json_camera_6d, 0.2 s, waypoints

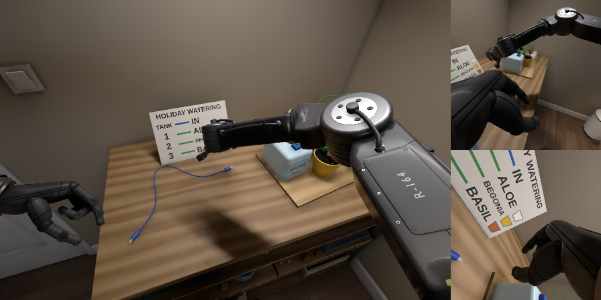R 25 -29 705, 47 41 78, -26 -78 57, 15, tips 13 20 104, 13 59 106, 6 37 62, -9 33 56, -18 32 50. L -219 124 325, 62 77 12, -58 56 -59, 14, tips 13 -20 104, 13 -58 105, 5 -36 62, -8 -34 56, -18 -33 50. Base. Head -5 43. Camera 613, 0 -73 -68
{"right": {"position": [0.025, -0.029, 0.705], "rotation": [-0.840, 0.475, 0.263, -0.262, -0.779, 0.569], "gripper": 0.015, "thumb": [0.013, 0.020, 0.104], "index": [0.013, 0.059, 0.106], "middle": [0.006, 0.037, 0.062], "ring": [-0.009, 0.033, 0.056], "little": [-0.018, 0.032, 0.050]}, "left": {"position": [-0.219, 0.124, 0.325], "rotation": [0.525, -0.300, -0.796, -0.580, 0.559, -0.593], "gripper": 0.014, "thumb": [0.013, -0.020, 0.104], "index": [0.013, -0.058, 0.105], "middle": [0.005, -0.036, 0.062], "ring": [-0.008, -0.034, 0.056], "little": [-0.018, -0.033, 0.050]}, "base": [0.000, 0.000, 0.000], "head": [-0.081, 0.751]}

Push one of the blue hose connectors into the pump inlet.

{"right": {"position": [0.006, 0.013, 0.742], "rotation": [-0.725, 0.642, 0.248, -0.388, -0.679, 0.623], "gripper": 0.015, "thumb": [0.013, 0.020, 0.104], "index": [0.013, 0.058, 0.105], "middle": [0.006, 0.037, 0.062], "ring": [-0.009, 0.033, 0.056], "little": [-0.017, 0.032, 0.050]}, "left": {"position": [-0.220, 0.124, 0.325], "rotation": [0.524, -0.301, -0.797, -0.580, 0.559, -0.593], "gripper": 0.014, "thumb": [0.013, -0.020, 0.104], "index": [0.013, -0.058, 0.105], "middle": [0.005, -0.037, 0.061], "ring": [-0.008, -0.034, 0.056], "little": [-0.017, -0.033, 0.050]}, "base": [0.000, 0.000, 0.000], "head": [-0.081, 0.751]}
